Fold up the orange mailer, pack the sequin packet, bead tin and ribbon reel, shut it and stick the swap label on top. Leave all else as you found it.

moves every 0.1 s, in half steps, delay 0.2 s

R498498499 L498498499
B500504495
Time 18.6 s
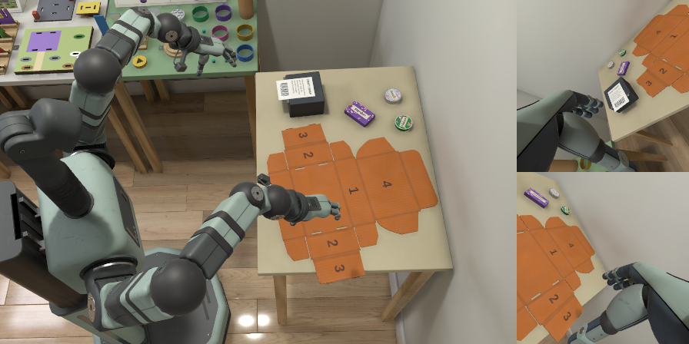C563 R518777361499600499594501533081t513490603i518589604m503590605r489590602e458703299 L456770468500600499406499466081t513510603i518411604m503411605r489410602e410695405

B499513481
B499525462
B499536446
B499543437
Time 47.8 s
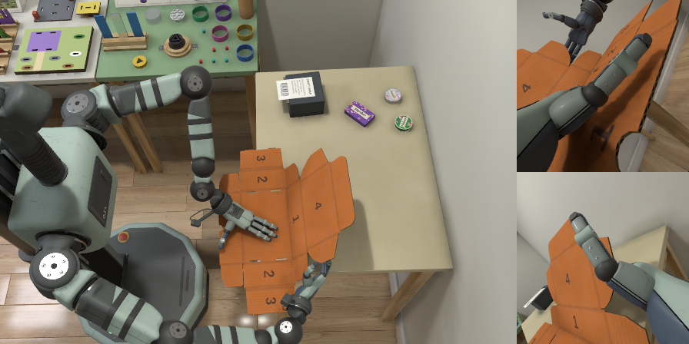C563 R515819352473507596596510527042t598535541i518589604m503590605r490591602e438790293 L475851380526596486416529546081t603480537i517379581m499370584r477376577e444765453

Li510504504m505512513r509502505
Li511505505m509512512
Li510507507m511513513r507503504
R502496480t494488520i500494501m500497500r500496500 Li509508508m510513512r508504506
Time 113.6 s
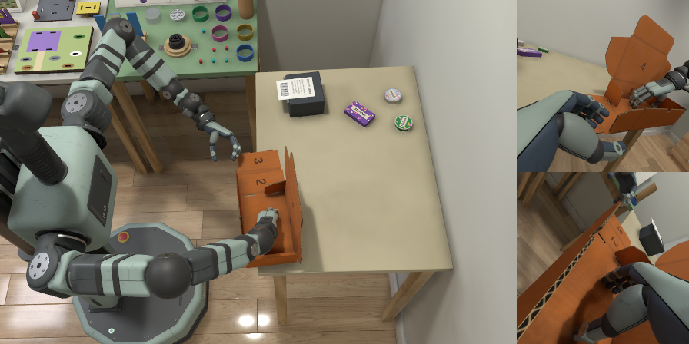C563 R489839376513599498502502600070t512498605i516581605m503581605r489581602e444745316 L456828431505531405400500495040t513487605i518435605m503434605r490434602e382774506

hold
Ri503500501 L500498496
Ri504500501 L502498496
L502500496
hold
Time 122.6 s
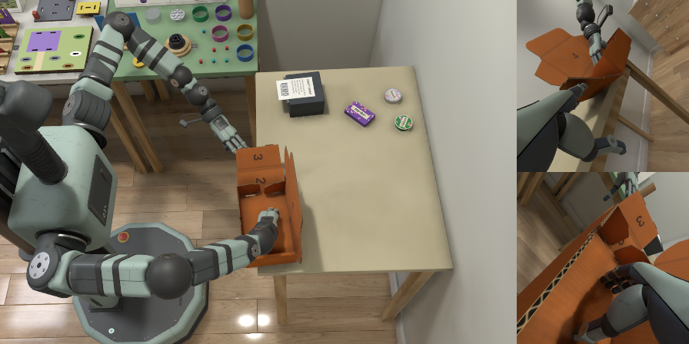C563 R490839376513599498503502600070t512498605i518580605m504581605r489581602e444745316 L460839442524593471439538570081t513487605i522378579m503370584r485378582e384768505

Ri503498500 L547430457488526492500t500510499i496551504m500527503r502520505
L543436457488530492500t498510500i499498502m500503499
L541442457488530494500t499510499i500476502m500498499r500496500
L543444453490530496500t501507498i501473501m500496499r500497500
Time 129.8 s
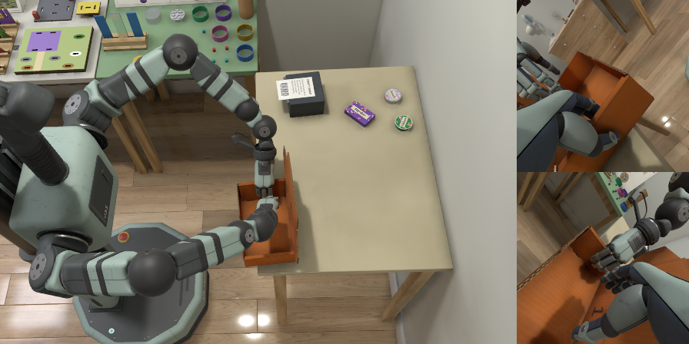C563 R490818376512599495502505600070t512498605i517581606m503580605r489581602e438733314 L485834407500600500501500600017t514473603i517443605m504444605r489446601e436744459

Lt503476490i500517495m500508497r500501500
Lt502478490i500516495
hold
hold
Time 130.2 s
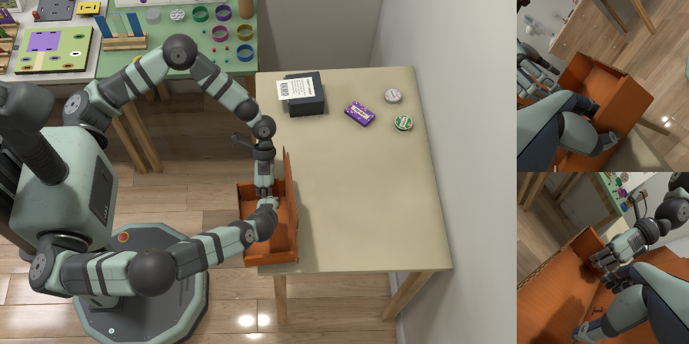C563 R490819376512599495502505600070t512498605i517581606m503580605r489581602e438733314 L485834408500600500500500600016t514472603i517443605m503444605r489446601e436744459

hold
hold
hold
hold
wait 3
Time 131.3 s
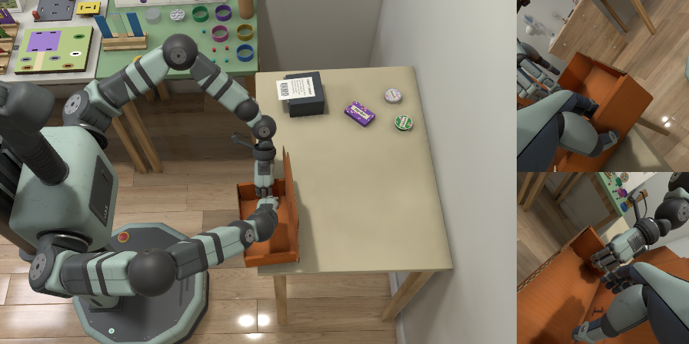C563 R490819376512599495502505600070t512498605i517581606m503580605r489581602e438733314 L485834408500600500500500600015t514472603i517444605m503445605r489446601e436744459

hold
hold
hold
hold
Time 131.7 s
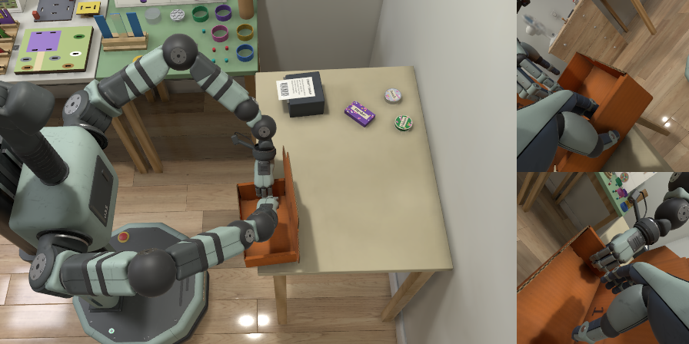C563 R490819376512599495502505600070t512498605i517581606m503580605r489581602e438733314 L485834408500600500500500600015t514472603i517444605m503445605r489446601e436744459

hold
Lt502479491r500502500
hold
hold
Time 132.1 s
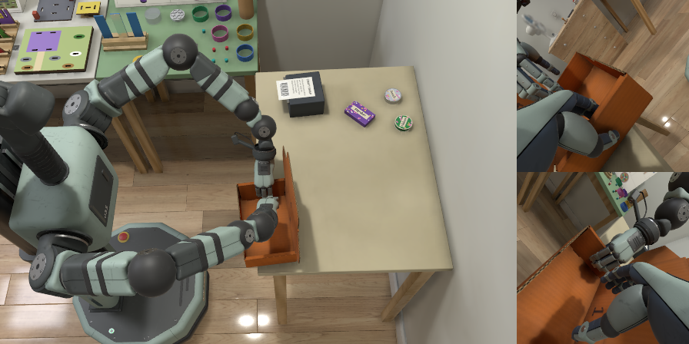C563 R490819376512599495502505600070t512498605i517581606m503580605r489581602e438733314 L485834408500600500500500600014t514471603i517444605m503445605r489446601e436744459

hold
hold
hold
hold
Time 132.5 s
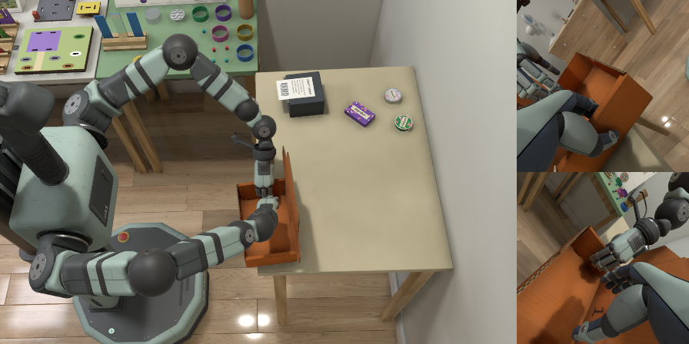C563 R490819376512599495502505600070t512498605i517581606m503580605r489581602e438733314 L485834408500600500500500600014t514471603i517444605m503446604r489447601e436744459

hold
hold
hold
hold
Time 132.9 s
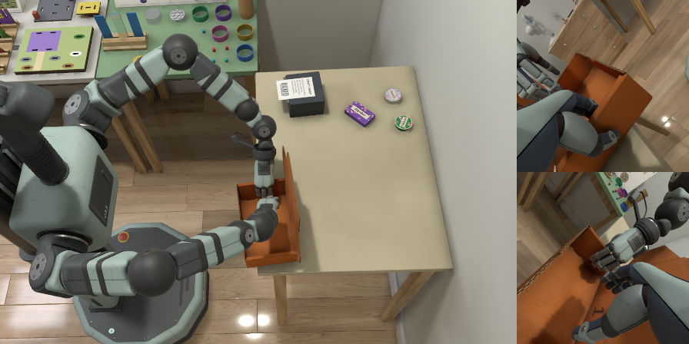C563 R490819376512599495502505600070t512498605i517581606m503580605r489581602e438733314 L485834408500600500501500600013t514471603i517445605m503446604r489448601e436744459

L498500500t501480491r500502500
hold
hold
hold
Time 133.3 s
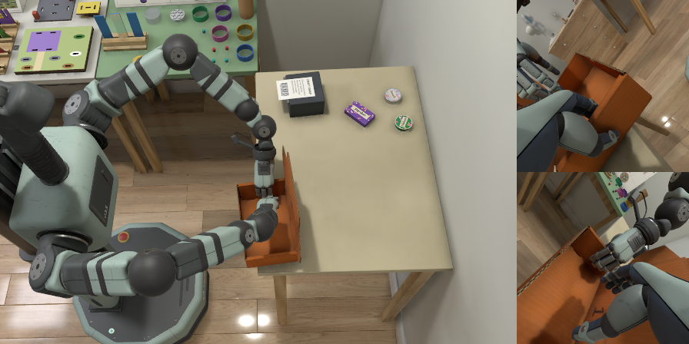C563 R490819376512599495502505600070t512498605i517581606m503580605r489581602e438733314 L485834408500600500501500600013t514471603i517445605m503446604r489448602e436744459

Lm500505498r501503499
hold
hold
hold
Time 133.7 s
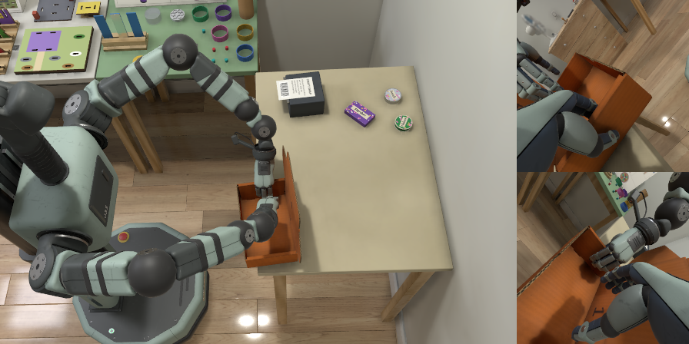C563 R490819376512599495502505600070t512498605i517581606m503580605r489581602e438733314 L485834408500600500501500600013t514471603i517445605m503446604r490449602e436744459

L498500500494498500500
L498498502486498500500
L498498504480498500500
L500498504482498500500t501481492
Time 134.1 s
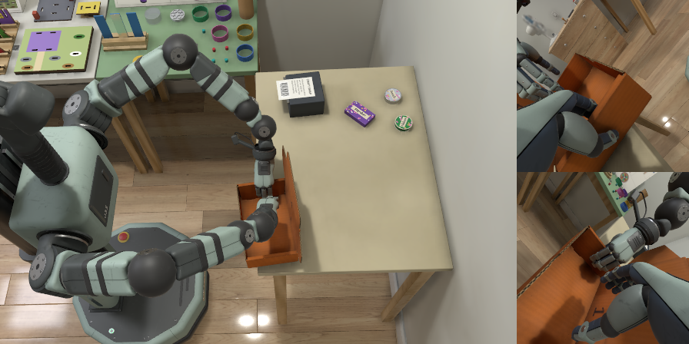C563 R490819376512599495502505600070t512498605i517581606m503580605r489581602e438733314 L485834407500600497500503600012t514470603i517445605m503447604r490449601e436745462

L498498502488498500500t501481492i500515495m500506498
hold
R498498498 Lt502482493i500515495
hold
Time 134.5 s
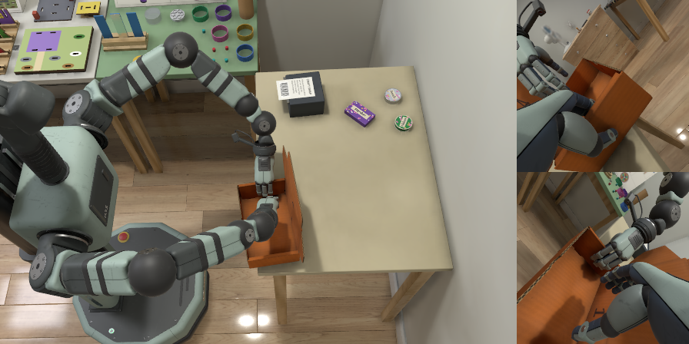C563 R490819376512599495502505600070t512498605i517581606m503580605r489581602e438733314 L485834408500599486498514599007t513467602i517447605m503448604r490449601e435748466

Li499514495m500505499r500502499
hold
hold
Lt502484493i500515495m501506498
hold
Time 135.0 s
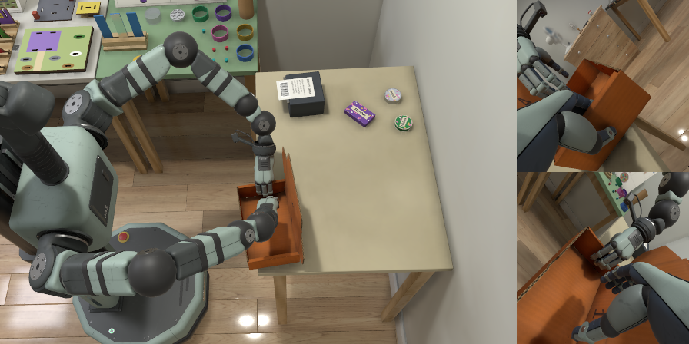C563 R490818376512599495502505600070t512498605i517581606m503580605r489581602e438733314 L485834408500599486499514599004t514466602i518449605m503450604r490451601e435748466

L498496498
hold
Lt502482492i499515494
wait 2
B502502499
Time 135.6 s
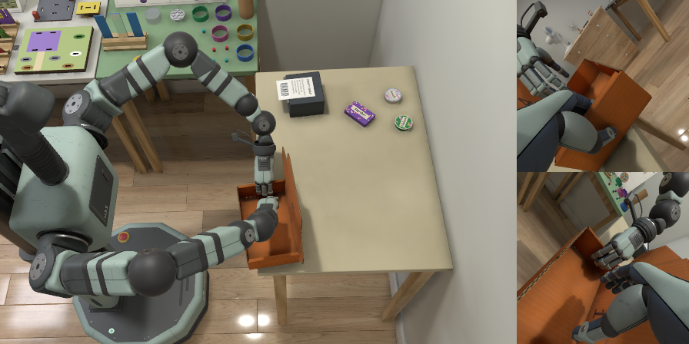C563 R490818376512599495502505600070t512498605i517581606m503580605r489581602e438733314 L485833408500599486498514599004t514466602i519449605m504450604r490451601e435748466

B510508497
B520516493
B531525489
B540531486
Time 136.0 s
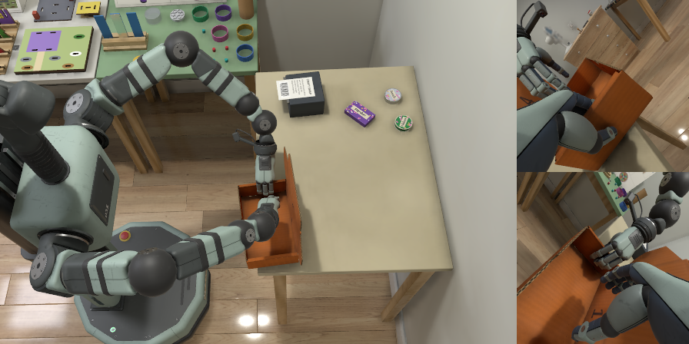C563 R494818377512599495504504600070t512498605i517581606m503580605r489581602e441733317 L490833410500599486500514599004t514466602i519449605m504450605r490450601e440748468

R502500504500500500500 B546536483
R498498502 B549539482
B550540482
B548538483
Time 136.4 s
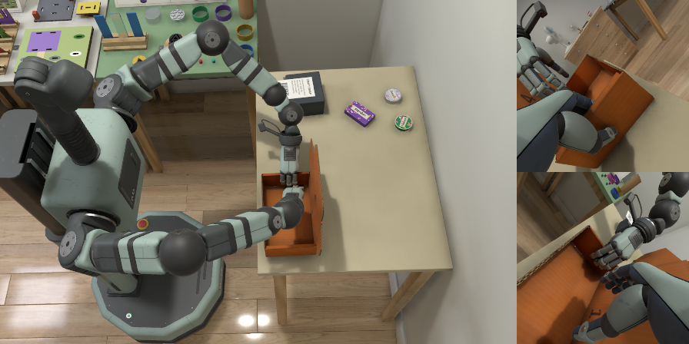C563 R512819386512599495508505600070t512498605i517581606m503580605r489581602e456733327 L508834418499599486504514599004t514466602i519450605m504450605r490450601e462748478

B543533485
B536528487
Lt503482492i497515494m500506497 B527521490
B516513494
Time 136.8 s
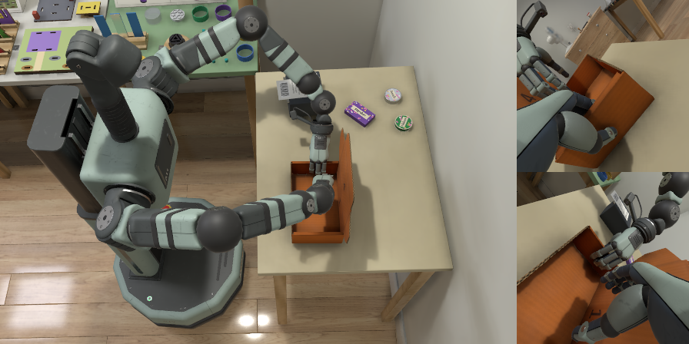C563 R530819394511599494512505599070t512498605i517581606m503580605r489581602e471732337 L528834426498599486508514599004t514466602i519450605m504450605r490450601e484748488

hold
hold
hold
hold
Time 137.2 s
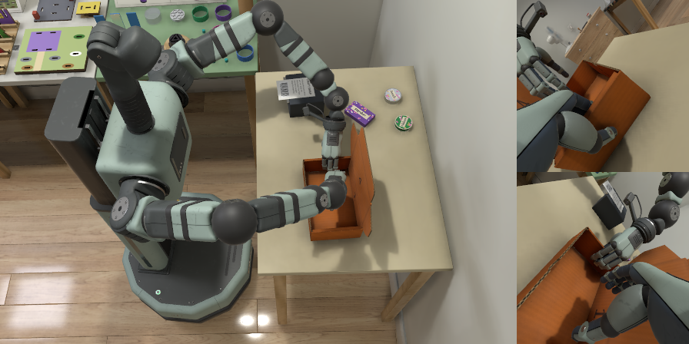C563 R533818395512599494513504599070t512498605i517581606m503580605r489581602e475732339 L531833427499599486510514599004t514466602i516449605m503450604r490451600e489748490

hold
hold
hold
hold
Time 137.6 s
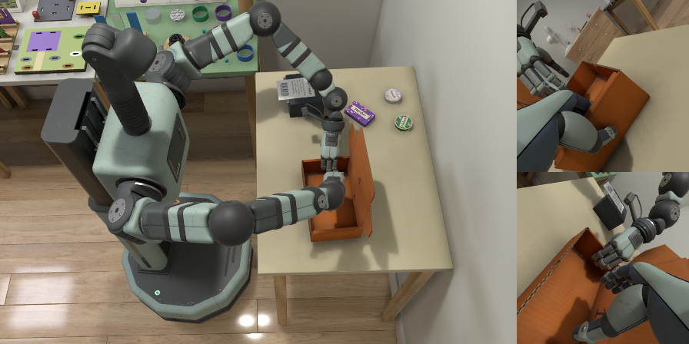C563 R534819395511599494513505599070t512498605i517581606m503580605r489581602e475733339 L532834427498599486509514599004t514466602i516449605m503450604r490451600e489748490

R496498498
hold
R498498500i500501500r500499500
R484492505506516497500t500504500i500497500m500496500r500495500 L498500498502498500500
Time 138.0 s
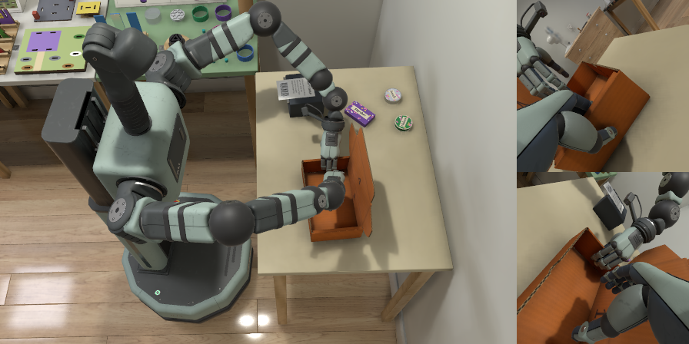C563 R533818395511599494513504599070t512498605i517581606m503580605r489581602e475733339 L532833427499599486510514599004t514466602i516449605m503450604r490451600e489748490

R465484513516540495500t500507500i500494500m500493500r500492500 L498498498506496499500
R454478520523554492500t500510500i500490500m500490500r500490500 L496498498510496499500
R454478526525558490500t500511500i500490500m500489500r500489500 L498498498510494499500
R457484536523558490500t500511500i500490500m500489500r500490500 L498500498510494499500i501516493r500500501
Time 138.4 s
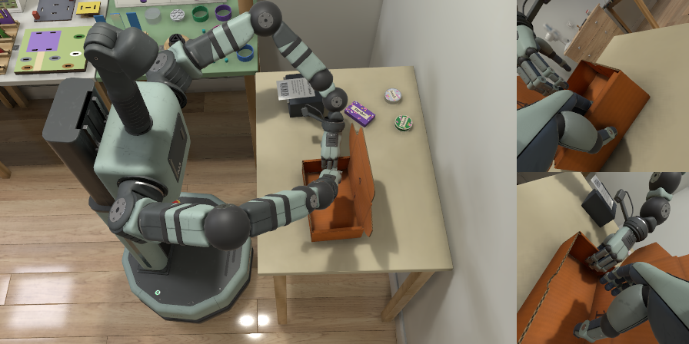C563 R527815398515599502540492591055t513506605i517573606m503572605r490572602e471729334 L532834427499600491507509599004t514466602i516449605m503450604r490451600e489747489

R458488548523558492500t500509500i500491500m500495500r500495500 L500500498510494499500
R461492560523556492500t500503500i500496500m500496500r500496500
R464496568523556492500t500503500i500497500
R468506571521556492500t500504499i500496499m500497499 L498498502502500500500r500502499
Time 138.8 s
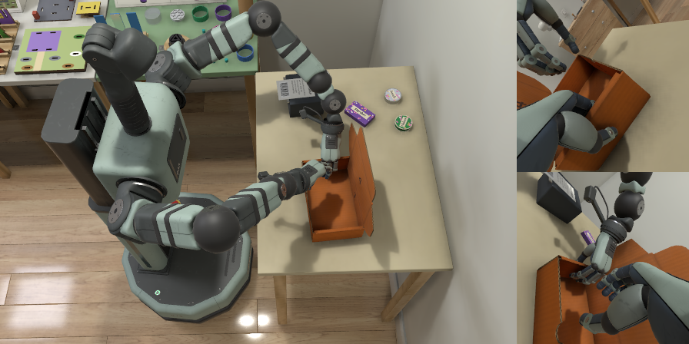C563 R520814407522597509569478569037t513515605i517564606m503565605r490565602e469725337 L532834427500600496504504600004t514467603i518450605m503451604r490451601e489744487

R474514567521552492500t500499500i500498500m500499500e521504639
R481524554515534493500t500501500
R488530539508516495500t500499500 L498500498
R494532521
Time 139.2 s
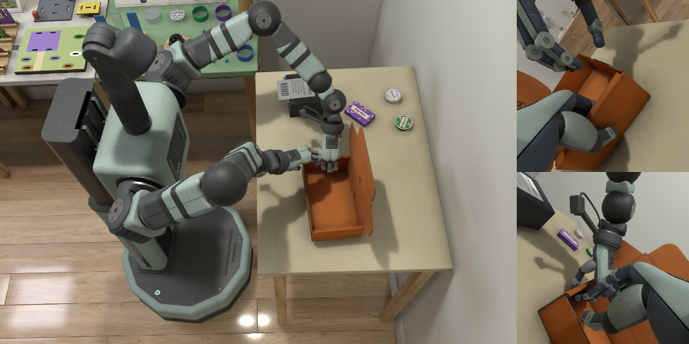C563 R515817421531594513586467538034t513516605i517562606m503563605r490563602e472725362 L532834427500600497504503600004t514467603i518450605m503451604r490452601e489744486

R497528510
R505518506
R514508503
R516502499
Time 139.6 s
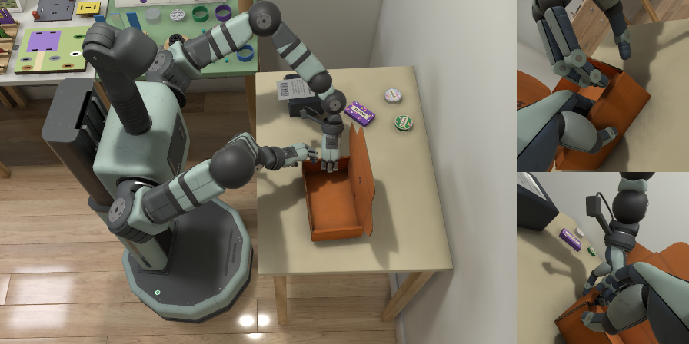C563 R515823424532594513587466536034t513516604i517562606m503563605r490563602e475730369 L532834427500600497504503600004t514467603i518450605m503451604r490452601e489744486

hold
R500498498
hold
Lt502483492m500504498
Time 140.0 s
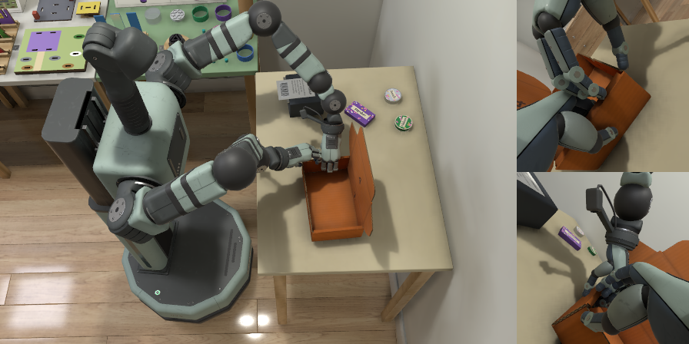C563 R517823424532594513587466536034t513516604i517562606m503563605r490563602e475730368 L532834427500600497504503600004t514467603i518450605m503451604r490452601e489744486

R498506500 L498502498t502487495i498513495m500503499r500500501
R498516500 L498506498t501490497i499511496m500502500r500499501
R498524500 L496506498t501491497i499510496
R496530498 L498506498r500501500
R496530498m501500501 L498506498t502488496
Rm501499502 Lt502489496
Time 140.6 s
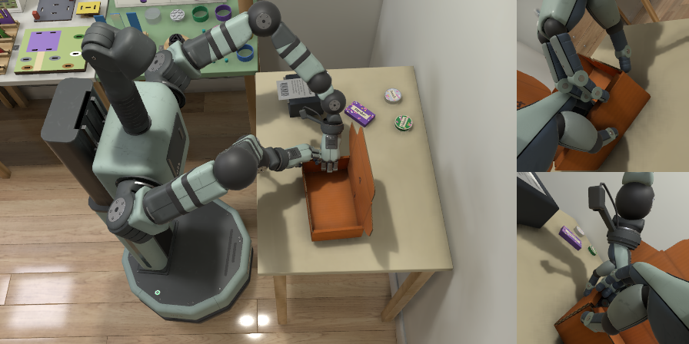C563 R517825425533593513586464536035t513516604i517562606m503563604r490563602e477732370 L532834427500600496504504600005t514468603i518450605m503451605r490451602e489745486

Rm501498503
Lt502491497i500509497
Rm501498504r500501500 Lm500501499
hold
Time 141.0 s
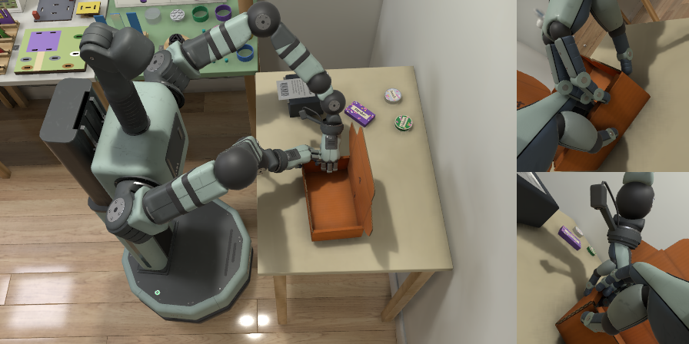C563 R517825424535593513586463536035t513516604i517562606m503564603r490563602e477733370 L532834427500600497504503600005t514468603i517450605m503451605r490452602e490745486

Rm501497504 Lr500501500
Rm501497505
Rt500499501i500502500m500499505r500503500 Lt501491497i499508497
R494504501t500495501i500505500m500503505r500507500 Lt501496499i500504499m500501500
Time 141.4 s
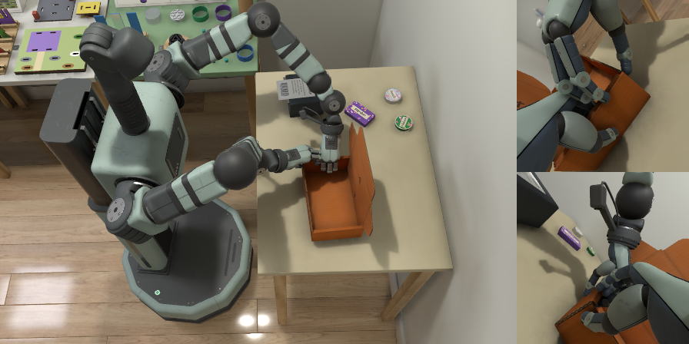C563 R518825424535593514586462535035t513516604i517562606m504564603r490563602e477733370 L532834427500600497504503600005t514468603i518450605m503451604r490452602e490745486

R490476499t500492500i500508500m500509504r500511500 Lt500501500i500499500m500499500r500499500
R489452493t500491499i500509499m501512502r500513500
R488434481m500508498r500512500 L496500500i500499500r500498500
R483444449498490504500t500497500m500503497r500504500 L494494499t500501500i500499500m500498500r500498500
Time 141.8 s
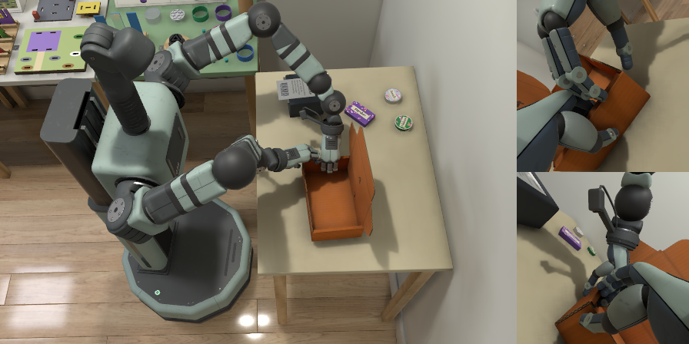C563 R517822424533594513586465536046t513510605i517568606m504568608r490570602e474728368 L532835427499600496504504600007t515469604i518449605m503450604r490452602e489745486

R482464415493476507500i500501500r500498500e480478353 Lt500502500i500498500m500498500r500497500
R484478393489468509500r500496500 Lt499507500i500494500m500494500r500493500
R486484389489464511500r500497500 L502498496t499511501i500491500m500491501r500491500
R484484393489464511500 L500488500t499513501i500489500m500488501r500490500
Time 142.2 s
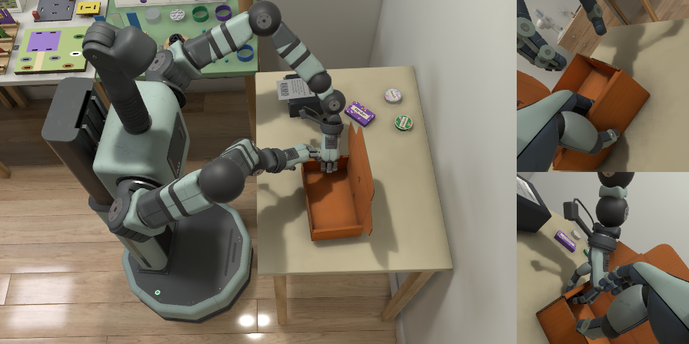C563 R514813412528595512583470546055t513505605i517573605m504573606r490576602e468722343 L532834427500600497504503600011t514471604i518447605m503448604r490449602e489744486

R480482395489464509500 L496474502t499514501i500489500m500487501r500489500
R480480395489464509500 L496452500t499513500i500489500m500488500r500488500
R482482395489462509500 L496430500t500513500i500489500m500488500r500487500
R484484393489464509500 L498410500t500513500i500488500m500488500r500486500
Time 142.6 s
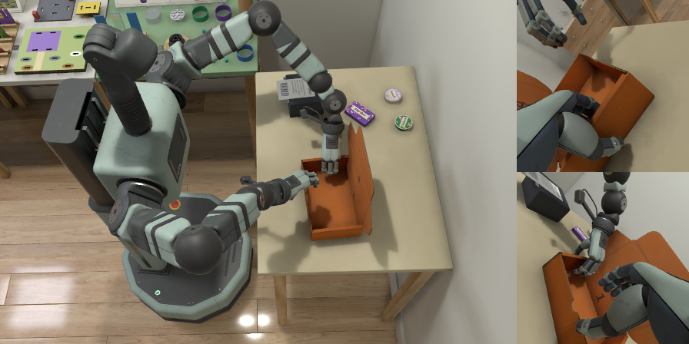C563 R511809390518598511570479568055t513506605i517573605m504574606r490574602e454726314 L532831427500600497504503600039t513485605i518434605m503434605r490437602e488741487

R482484395489464509500e439522443 L498398500t500512500i500488500m500488500r500487500
R482484395489464511500 L498418502t500512499m500489499r500488500
R482484395489464511500 L498462502t500511499i500492500m501489500r500490500
R482484395487464511500 Lt500508499i500493499r500493500
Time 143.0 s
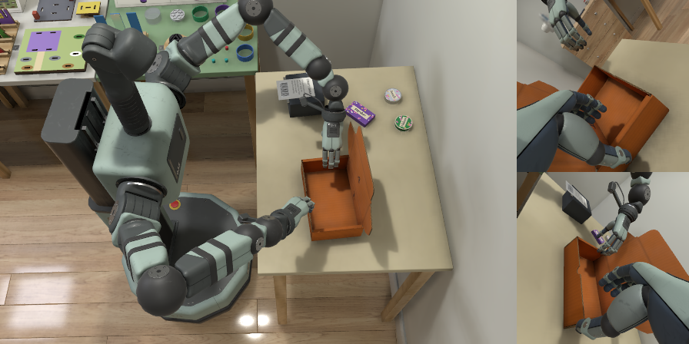C563 R507805365508599507549490587055t513506605i517573605m504574606r490574602e440730301 L532811427500600497504503600072t513502605i518418606m503418605r490418602e482732488

R484482397487464509500 Lt500505499r500495500
R487486429491474507500 L498500500
R493492469
R496498496
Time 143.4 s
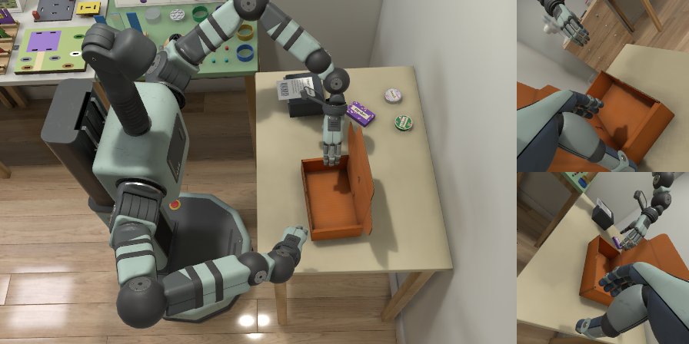C563 R504802345501600501528499596055t513506605i517573605m504574606r490574602e435729300 L532810427499600497504503600081t513510603i518411604m504411606r490410602e482731488

hold
hold
hold
L498500502
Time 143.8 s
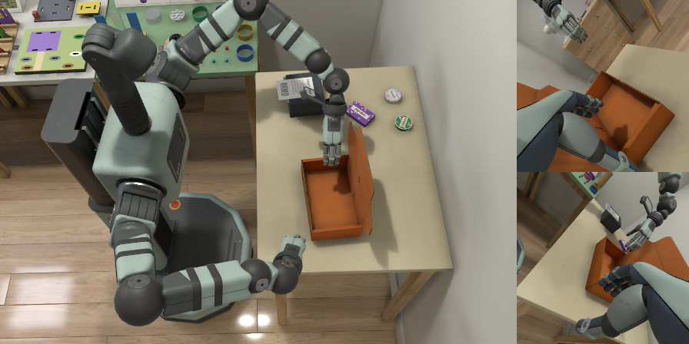C563 R504802344500600500527500596055t513506605i517573605m504574606r490574602e435728301 L532810427500600497504503600081t512511603i518411604m504411606r490410602e482731488

R498500502
L498500504
R498500502
hold
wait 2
